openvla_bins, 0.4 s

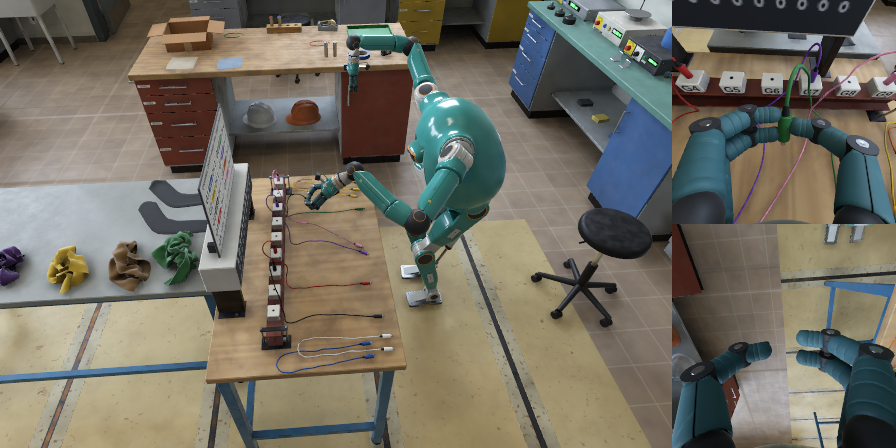R 84 -688 2172, 0 71 70, 6 70 -71, 24, tips 0 -21 129, 12 20 130, -12 20 130. L -115 -88 1674, -79 45 42, -4 -71 70, 7, tips 0 13 128, 12 -11 130, -12 -12 129. Base. Camera 1300, -1 -71 -70

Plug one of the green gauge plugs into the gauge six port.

128 128 128 128 128 128 47 128 128 128 128 128 128 128 128 128 66 137 125 126 60 195 0 128 128 128 128 128 128 128 128 128 128 128 128
